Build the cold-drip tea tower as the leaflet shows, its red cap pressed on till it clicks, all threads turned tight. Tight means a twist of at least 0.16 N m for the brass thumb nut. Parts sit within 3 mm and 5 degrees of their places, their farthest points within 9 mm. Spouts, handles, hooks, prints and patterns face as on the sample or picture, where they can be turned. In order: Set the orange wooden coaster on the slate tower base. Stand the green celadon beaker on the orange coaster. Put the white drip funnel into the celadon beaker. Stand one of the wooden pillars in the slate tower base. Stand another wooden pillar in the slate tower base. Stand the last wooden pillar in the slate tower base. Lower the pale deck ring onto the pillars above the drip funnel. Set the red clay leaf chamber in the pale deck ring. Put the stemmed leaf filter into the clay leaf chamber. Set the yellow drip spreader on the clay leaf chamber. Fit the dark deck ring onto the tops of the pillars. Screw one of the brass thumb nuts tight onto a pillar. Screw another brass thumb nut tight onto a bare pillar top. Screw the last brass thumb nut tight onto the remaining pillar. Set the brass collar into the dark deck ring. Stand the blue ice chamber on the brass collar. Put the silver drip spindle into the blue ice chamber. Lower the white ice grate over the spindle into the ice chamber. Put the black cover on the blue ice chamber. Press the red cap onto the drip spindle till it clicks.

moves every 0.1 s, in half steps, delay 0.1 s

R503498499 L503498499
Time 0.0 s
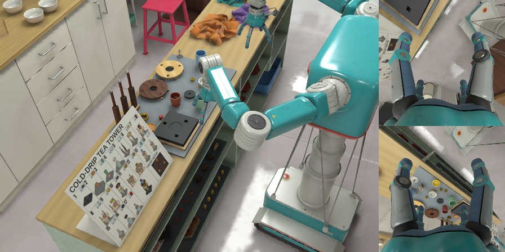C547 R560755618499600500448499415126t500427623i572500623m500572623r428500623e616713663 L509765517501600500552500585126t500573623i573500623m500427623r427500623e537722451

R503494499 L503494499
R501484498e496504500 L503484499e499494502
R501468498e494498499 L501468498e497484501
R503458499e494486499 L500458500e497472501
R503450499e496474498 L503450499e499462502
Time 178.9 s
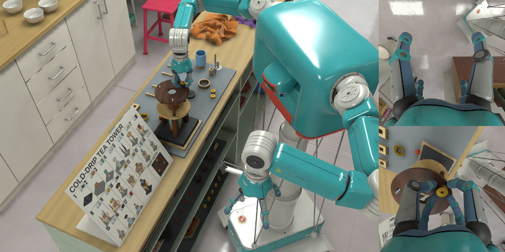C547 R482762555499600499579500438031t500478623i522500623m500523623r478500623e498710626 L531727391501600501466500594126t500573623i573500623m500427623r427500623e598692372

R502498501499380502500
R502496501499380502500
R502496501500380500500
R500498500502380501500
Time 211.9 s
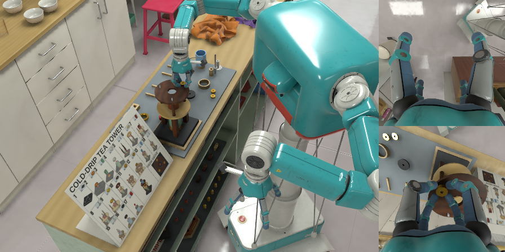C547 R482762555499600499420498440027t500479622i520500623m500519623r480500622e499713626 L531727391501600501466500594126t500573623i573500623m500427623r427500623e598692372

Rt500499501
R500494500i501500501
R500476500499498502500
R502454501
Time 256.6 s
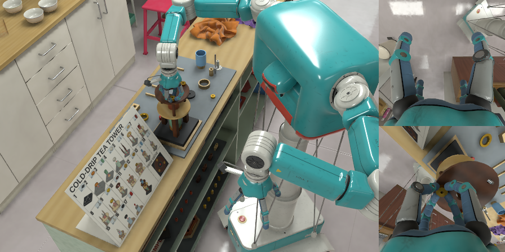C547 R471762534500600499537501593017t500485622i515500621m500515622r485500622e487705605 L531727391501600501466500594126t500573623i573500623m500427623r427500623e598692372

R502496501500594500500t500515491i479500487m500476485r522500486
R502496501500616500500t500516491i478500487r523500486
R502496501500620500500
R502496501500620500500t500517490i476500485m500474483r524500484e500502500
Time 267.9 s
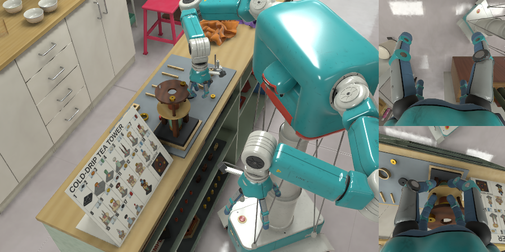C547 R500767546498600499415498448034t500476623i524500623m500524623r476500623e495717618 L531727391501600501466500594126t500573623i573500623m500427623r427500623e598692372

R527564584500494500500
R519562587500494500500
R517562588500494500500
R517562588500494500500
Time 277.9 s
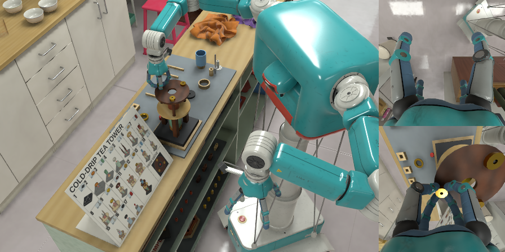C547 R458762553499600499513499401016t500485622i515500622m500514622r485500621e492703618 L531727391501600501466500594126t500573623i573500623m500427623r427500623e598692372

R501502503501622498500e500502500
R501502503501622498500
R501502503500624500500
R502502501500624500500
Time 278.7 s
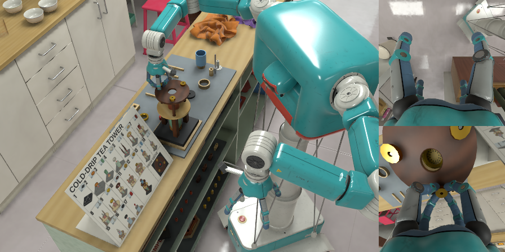C547 R458762553499600499400499507016t500485622i515500622m500514622r485500621e492705618 L531727391501600501466500594126t500573623i573500623m500427623r427500623e598692372

R502502501500622500500
R502502501500622500500
R501502503500622500500
R501502503500624500500
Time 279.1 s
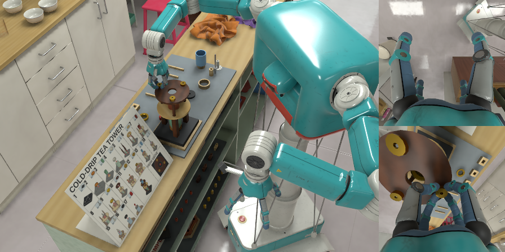C547 R458762553499600499442500581016t500485622i515500622m500514622r485500621e492706617 L531727391501600501466500594126t500573623i573500623m500427623r427500623e598692372

R502502501500614500500e500502500
R502502501500574500500
hold
hold
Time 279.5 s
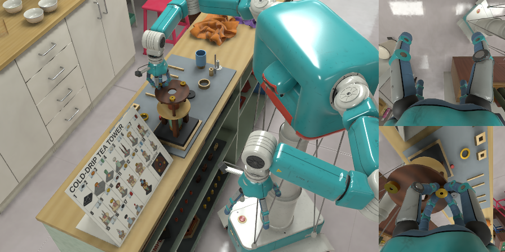C547 R458762553499600499513501599016t500485622i515500622m500514622r485500621e492706618 L531727391501600501466500594126t500573623i573500623m500427623r427500623e598692372

hold
R502502501501494498500t500512494i484499492m500482490r516499492
R502502501501478498500t500501500i499500500m500499500r501500500
R500500500500440500500t500498500i501500500m500501500r499500500
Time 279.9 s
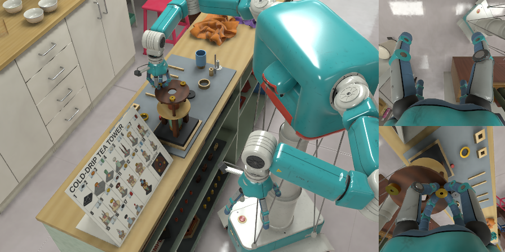C547 R458762553499600499513501599017t500485622i515500622m500515622r485500622e492706617 L531727391501600501466500594126t500573623i573500623m500427623r427500623e598692372

R502496501500402500500t500497500i502500500m500502500r498500500
R502494501500384500500t500497499i503500499m500502499r498500499
R502494501500380500500
R500494500500378500500t500499500
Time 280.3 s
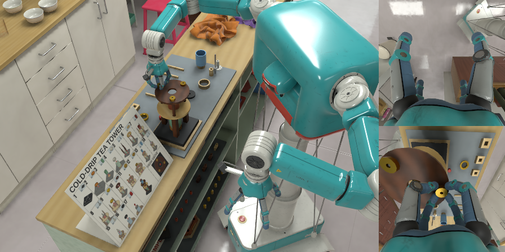C547 R458761553499600500454500589023t500481622i517500622m500517622r482500622e492706617 L531727391501600501466500594126t500573623i573500623m500427623r427500623e598692372

R502494501500378500500i502500500m500502500r499500500
R502496501500378500500t500499501i503500501m500503501r498500501e501492503
R501496503500380500500t500498501m500503501r497500501
R500496500500380500500t500498501m500503501r497500501
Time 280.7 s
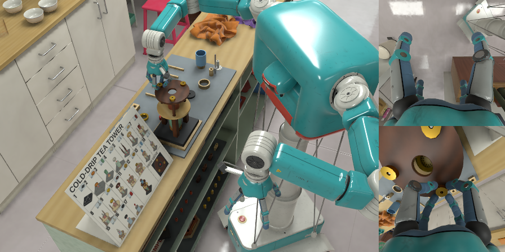C547 R458761553499600500402499520026t500480622i520500622m500519622r481500622e492705618 L531727391501600501466500594126t500573623i573500623m500427623r427500623e598692372

R502498501500380500500t500498501i502500501r498500501
R502498501500378500500
R502498501500378500500e498490499
R502498501500380500500
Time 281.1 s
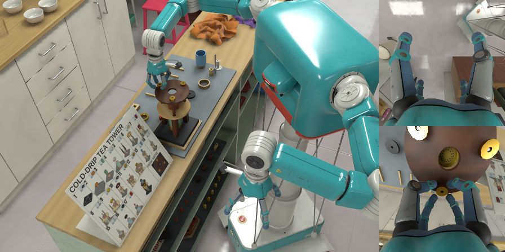C547 R458761553499600499422499437030t500478623i522500623m500522623r478500623e492704618 L531727391501600501466500594126t500573623i573500623m500427623r427500623e598692372

R502496501500380500500
R502496501500378500500
R502496501500380500500
R502498501500380500500
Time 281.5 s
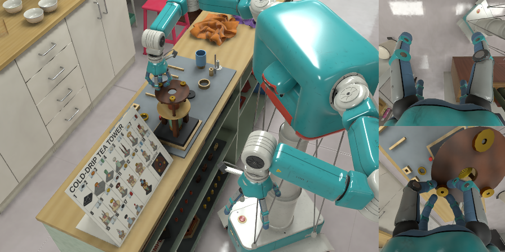C547 R458761553499600499500499400031t500478623i522500623m500522623r478500623e492703618 L531727391501600501466500594126t500573623i573500623m500427623r427500623e598692372

R500498500500380500500
R500498500500380500500e499494497
R502496501500378500500
R502496501500380500500
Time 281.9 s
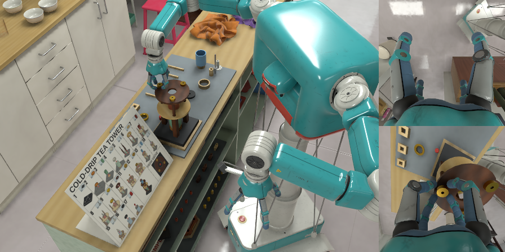C547 R458761553500600499577499436031t500478623i522500623m500522623r478500623e492702618 L531727391501600501466500594126t500573623i573500623m500427623r427500623e598692372

R502500501500380500500
R502498501500380500500
R502498501500378500500
R502498501499380502500
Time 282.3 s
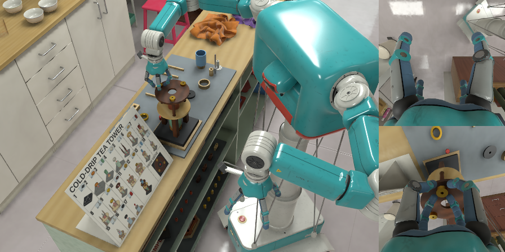C547 R458761553500600499598500519031t500478623i522500623m500522623r478500623e492702617 L531727391501600501466500594126t500573623i573500623m500427623r427500623e598691372

R502498501499388502500e498490499
R502496501500428500500
hold
R502496501500496500500
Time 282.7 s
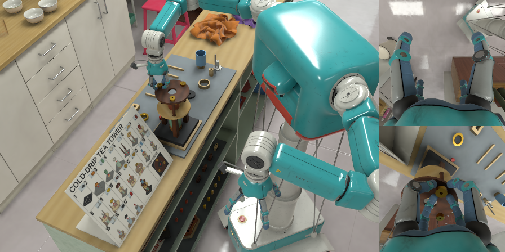C547 R458761553499600500559501580031t500478623i522500623m500522623r478500623e492701617 L531727391501600501466500594126t500573623i573500623m500427623r427500623e598692372

R502498501
Rt500504500i496500500m500497500r504500500
Rt500505500i495500500m500496500r505500500
Rt500505500r505500500
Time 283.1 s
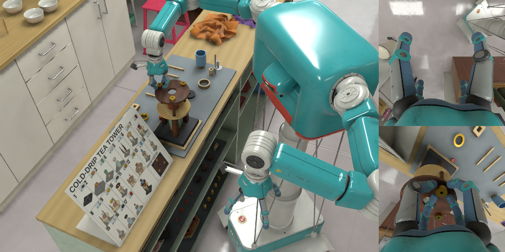C547 R458761553500600500558501582028t500480623i521500623m500521623r479500623e492700617 L531727391501600501466500594126t500573623i573500623m500427623r427500623e598692372

Rt500503500i496500500m500496500r504500500
Rt500505498i493500497m500493498r508500497
Rt500510495i486500493m500486493r515500492
R502498501500508500500t500508496i490500495m500490495r512500494
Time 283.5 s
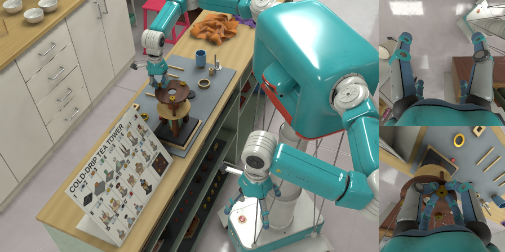C547 R458761553500600500558501582020t500484623i516500623m500517623r483500623e492700617 L531727391501600501466500594126t500573623i573500623m500427623r427500623e598692372

R502498501500548500500t500506497i492500496r510500495
R502496501500594500500m500492496
R502496501500618500500i491500496m500491496
R502498501500622500500t500506497
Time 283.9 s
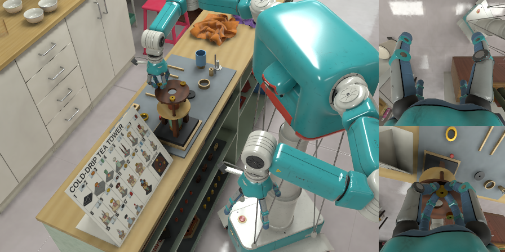C547 R458761553500600499588500547019t500485622i516500622m500517622r484500622e492701617 L531727391501600501466500594126t500573623i573500623m500427623r427500623e598692372

R502498501500620500500
R502498501500622500500
R502498501500622500500e499498497
R502498501500622500500r510500495
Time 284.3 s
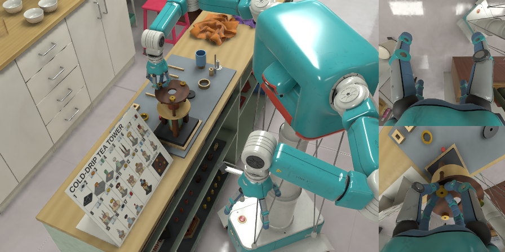C547 R458761554500600499592500461018t500485622i516500622m500516622r484500622e492702618 L531727391501600501466500594126t500573623i573500623m500427623r427500623e598692372

R502498501500622500500
R502498501500622500500m500490495
R500498500500622500500
R500498500500622500500
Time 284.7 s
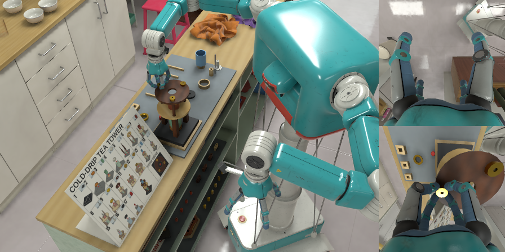C547 R458761553499600499517499401018t500485622i516500622m500516622r484500622e492703618 L531727391501600501466500594126t500573623i573500623m500427623r427500623e598692372

R502498501500622500500e500500500
R502498501500620500500
R502498501500622500500
R500498500500622500500
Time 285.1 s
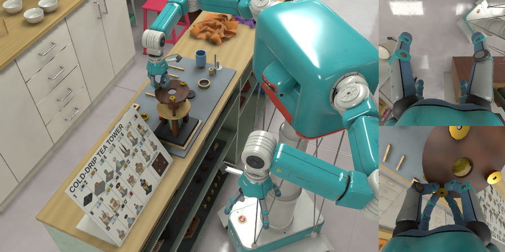C547 R458761553499600499443498418018t500485622i516500622m500516622r484500622e492703618 L531727391501600501466500594126t500573623i573500623m500427623r427500623e598692372

R500498500500622500500t500508496i489500495m500489495r511500495
R500498500500622500500t500507496i490500495m500490495e500500500
R501498503500622500500
R501498503500622500500
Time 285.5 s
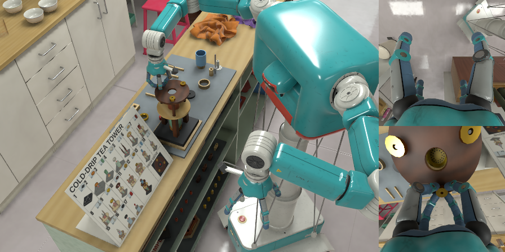C547 R458761553499600499400499493018t500485622i516500622m500516622r484500622e492704618 L531727391501600501466500594126t500573623i573500623m500427623r427500623e598692372

R502498501500624500500t500508496i489500494m500489494r512500494
R502498501500622500500t500509496i488500494m500488494r513500494
R502498501500622500500i487500494m500487494r514500493e500502500
R502498501500622500500
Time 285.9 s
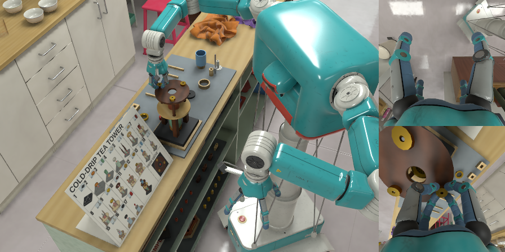C547 R458761553499600500441500581018t500485622i515500622m500516622r484500622e492706618 L531727391501600501466500594126t500573623i573500623m500427623r427500623e598692372

R502496501500622500500
R502498501500612500500
R502498501500572500500i488500494m500488494r513500494
R502498501500528500500t500508496i489500494
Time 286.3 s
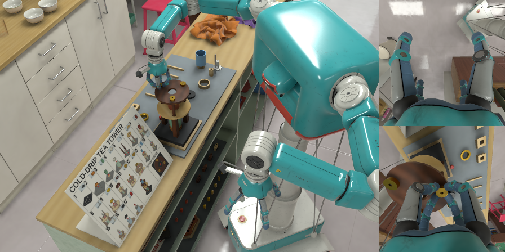C547 R458761553500600499509501600018t500485622i515500622m500516622r484500622e492707618 L531727391501600501466500594126t500573623i573500623m500427623r427500623e598692372

Rm500489494r512500494
hold
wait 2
R502496501500492500500t500504498i494500497m500494497r506500497
R502496501500478500500t500499500i499500500m500499500r500500501
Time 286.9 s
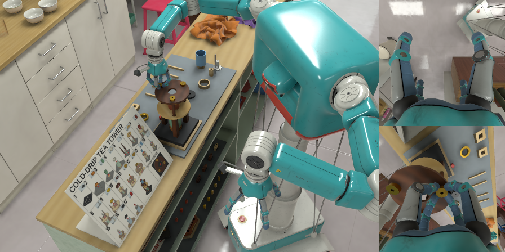C547 R458761553500600499514501599018t500485622i515500622m500516622r484500622e492707618 L531727391501600501466500594126t500573623i573500623m500427623r427500623e598692372

R502496501499440502500t500498500i501500500m500501500r499500500
R502496501499402502500t500497500i503500500m500503500r497500500e498488499
R502496501500384500500t500497500i503500500m500503500r497500500
R500496500500380500500r497500500
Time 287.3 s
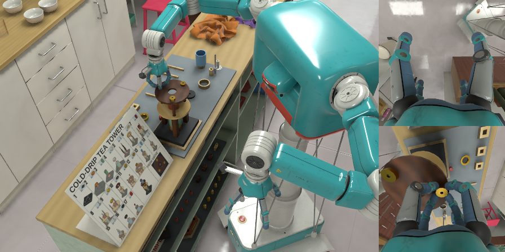C547 R458761554499600499473501596022t500482622i517500622m500518622r482500623e492706618 L531727391501600501466500594126t500573623i573500623m500427623r427500623e598692372

R500498500500380500500t500498500i502500500m500501500
R502498501500380500500t500498501i502500501m500501501r498500500
R502496501500380500500i503500501m500502501
R502496501500380500500t500498500
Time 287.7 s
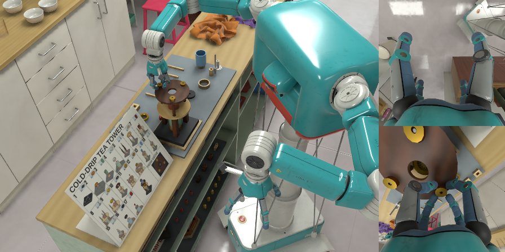C547 R458761553499600499409500541027t500480623i520500622m500520622r479500623e492705618 L531727391501600501466500594126t500573623i573500623m500427623r427500623e598692372

R502498501500378500500t500499500r499500500e498490499
R502498501500380500500t500499500m500501500
R502496501500380500500i501500500
R502496501500380500500
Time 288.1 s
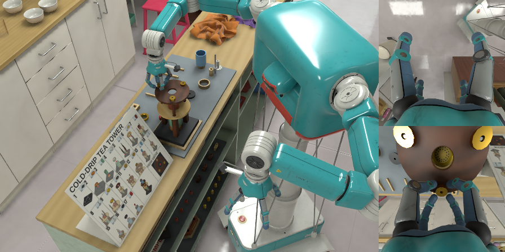C547 R458761554499600499416499445031t500478623i522500623m500522623r478500623e492703618 L531727391501600501466500594126t500573623i573500623m500427623r427500623e598692372

R502498501500380500500
R502498501500380500500
R502498501500380500500
R502498501500378500500e501492503
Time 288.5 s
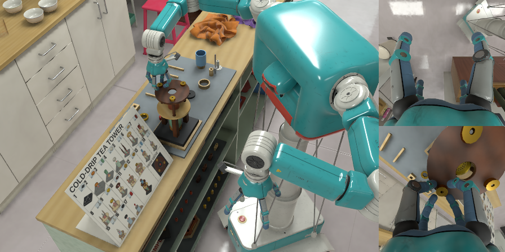C547 R458761554499600499478499403031t500478623i522500623m500522623r478500623e492703618 L531727391501600501466500594126t500573623i573500623m500427623r427500623e598692372

R500498500500378500500
R500496500500380500500
R502498501500380500500
R502496501500380500500
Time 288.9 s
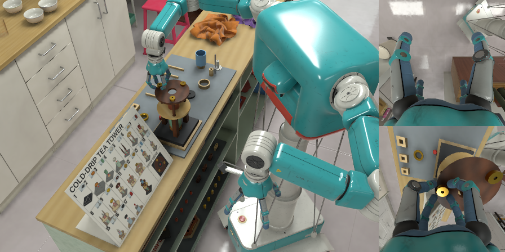C547 R458761553499600499562500421031t500478623i522500623m500522623r478500623e492702618 L531727391501600501466500594126t500573623i573500623m500427623r427500623e598692372

R502496501500380500500
R502498501500380500500e500494500
R502498501500380500500
R502498501500380500500
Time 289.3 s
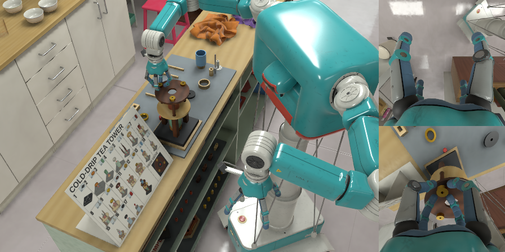C547 R458761554500600499600500498031t500478623i522500623m500522623r478500623e492702618 L531727391501600501466500594126t500573623i573500623m500427623r427500623e598692372

R502498501500380500500
R502496501500388500500
R502496501500428500500
hold
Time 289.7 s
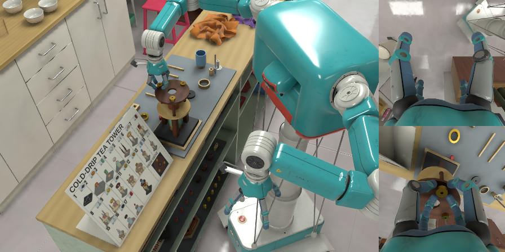C547 R458761554500600500567500574031t500478623i522500623m500522623r478500623e492701617 L531727391501600501466500594126t500573623i573500623m500427623r427500623e598691372

hold
hold
Rt500505500i495500500m500496500r505500500
hold
Rt500505500m500496500
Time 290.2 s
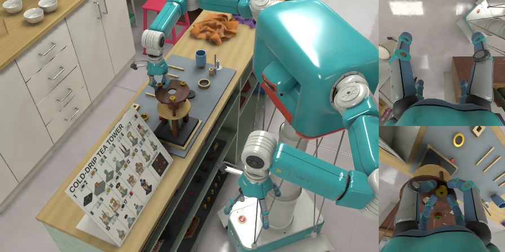C547 R458761554500600500558500582028t500480623i521500623m500521623r479500623e492701617 L531727391501600501466500594126t500573623i573500623m500427623r427500623e598691372

Rt500501500i498500500m500499500r501500500
Rt500506497i491500496m500491496r509500496
Rt500510495i486500493m500486493r515500493
R502498501500526500500t500507497i491500496m500490496r511500495
R501498498500572500500t500507496i490500495m500489495r512500494e501496503
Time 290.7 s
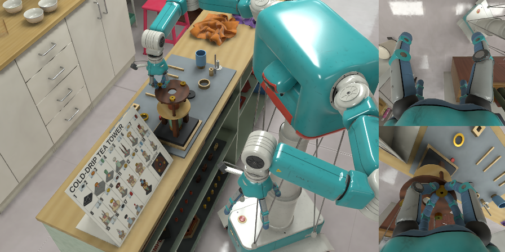C547 R458761554500600500558500581019t500484622i516500622m500517622r483500623e492701617 L531727391501600501466500594126t500573623i573500623m500427623r427500623e598691372

R503496499499608502500t500508496i488500494m500487494r514500493
R502496501500620500500t500509495i487500493m500485492r515500492
R502498501500622500500i486500492r516500491
R500498500500622500500t500510495m500484492r517500491
